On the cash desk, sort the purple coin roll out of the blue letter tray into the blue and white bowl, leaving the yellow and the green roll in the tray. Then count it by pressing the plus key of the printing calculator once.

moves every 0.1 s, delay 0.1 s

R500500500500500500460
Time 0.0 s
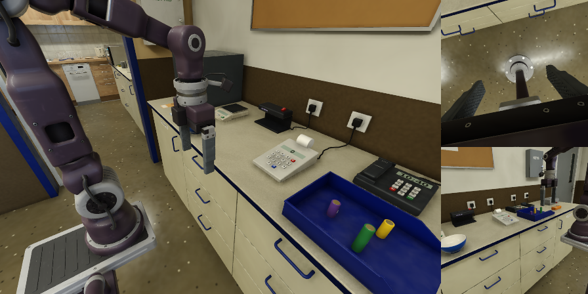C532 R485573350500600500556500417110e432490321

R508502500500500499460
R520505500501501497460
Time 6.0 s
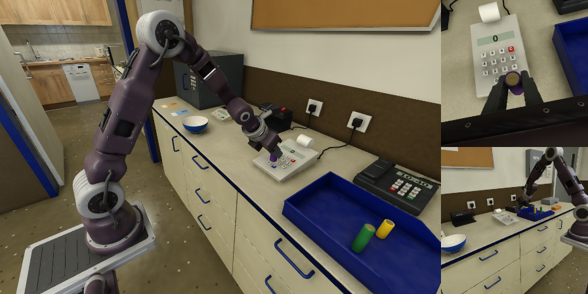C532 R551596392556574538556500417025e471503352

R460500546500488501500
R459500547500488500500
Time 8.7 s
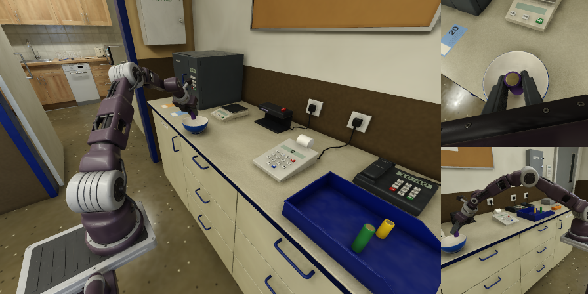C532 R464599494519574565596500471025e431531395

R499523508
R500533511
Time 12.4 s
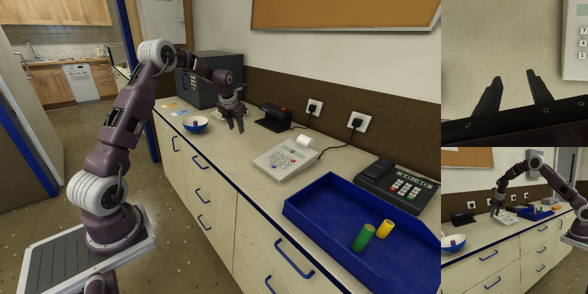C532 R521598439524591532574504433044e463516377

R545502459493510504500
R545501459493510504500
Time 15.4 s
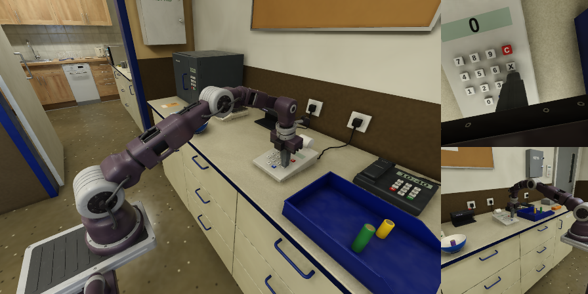C532 R566618403519597513556500417000e497541370

R498482499
R499493499
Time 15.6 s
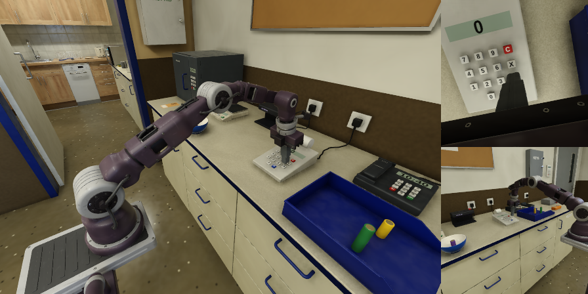C532 R565612403520597513556500417000e496537369

hold
hold
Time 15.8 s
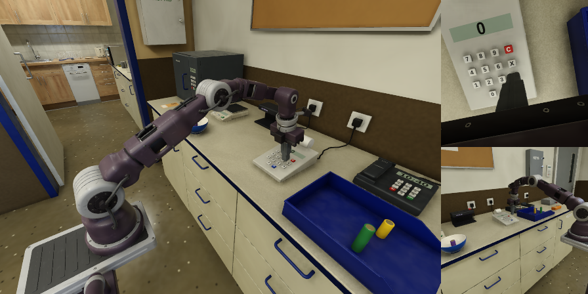C532 R565611403519597513556500417000e496537369

hold
R498487499500500500540
R494474496500500500540
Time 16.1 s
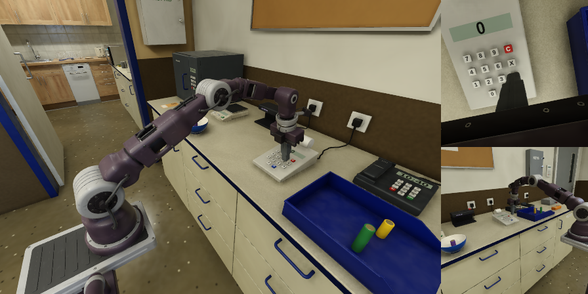C532 R565611402519597513556500417000e496537369

R487464492500500500540
R481463488500500500540
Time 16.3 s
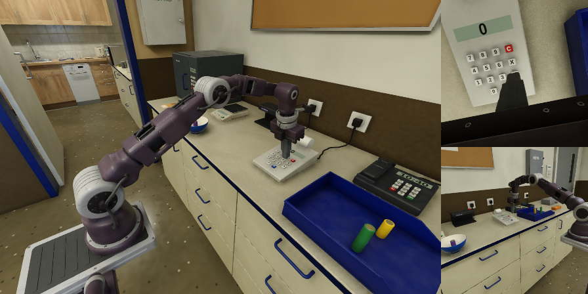C532 R564606402520597513556500417000e494534368

R476465485500500500540
R474470484500500500540
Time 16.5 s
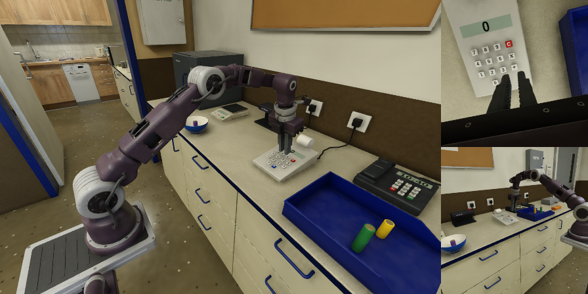C532 R561600400520597513556500417014e490526366

R476476486500500501540
R481482489500500501540
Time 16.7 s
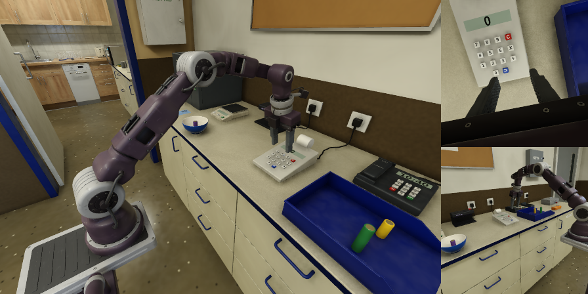C532 R555592396520597513556500417064e485519363

R489491493499500501526
R496497497
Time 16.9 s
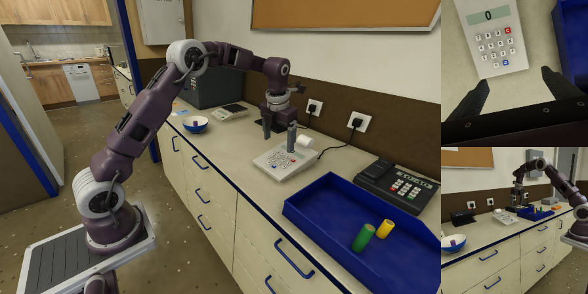C532 R551588394520597514556500417104e481514360

R500500500
R500500500500500500500
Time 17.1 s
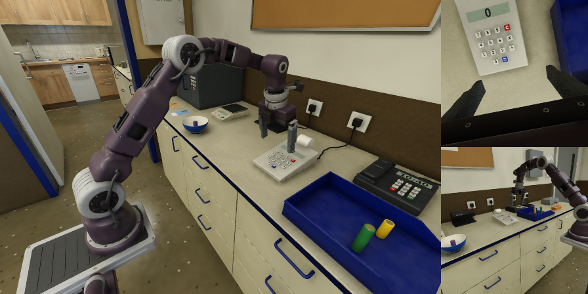C532 R550587393520597513556500417110e480513360

R500500500
hold
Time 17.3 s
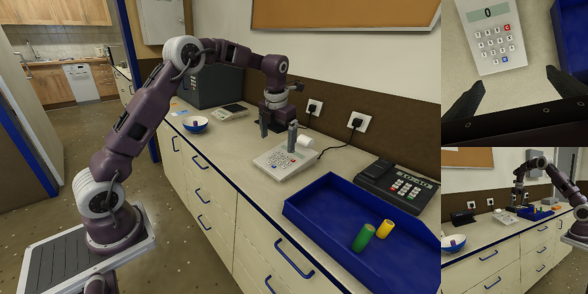C532 R550587393519597513555500417110e480513360

hold
hold
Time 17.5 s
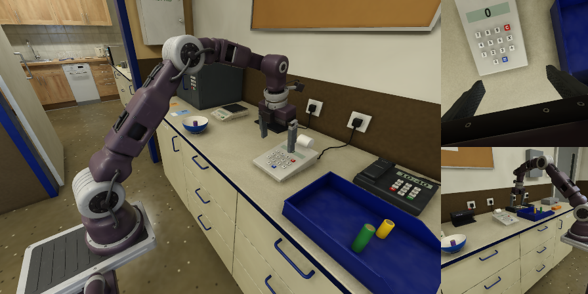C532 R550587393520597513555500417110e480513360

hold
hold
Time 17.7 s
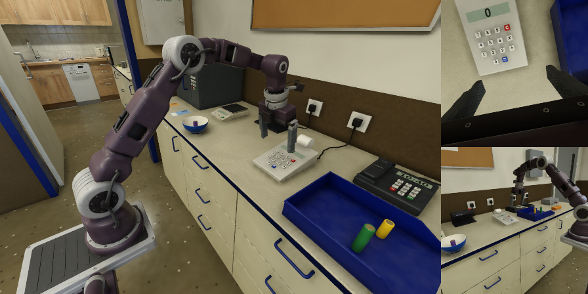C532 R550587393520597513555500417110e480513360

hold
hold
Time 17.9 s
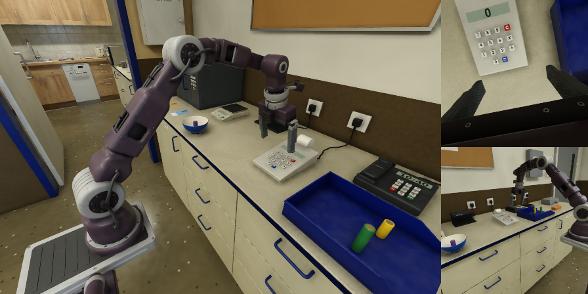C532 R550587393520597513555500417110e480513360

hold
hold
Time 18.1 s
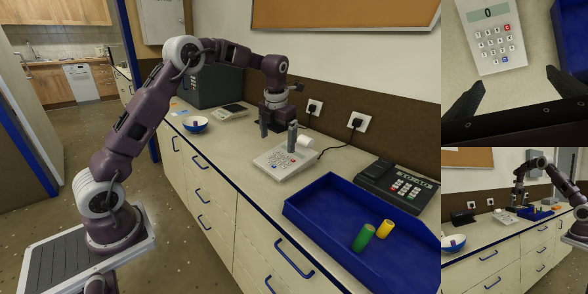C532 R550587393520597513555500417110e480513360

hold
hold
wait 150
done
